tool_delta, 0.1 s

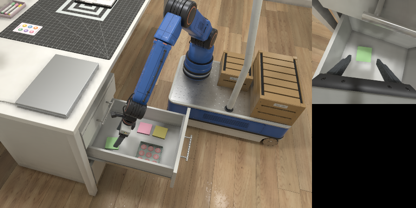R -149 1170 764, -37 93 2, 7 0 100, 100. Camera 1247, 4 76 65, 100 -5 0

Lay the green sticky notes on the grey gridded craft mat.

R501500533501500498500
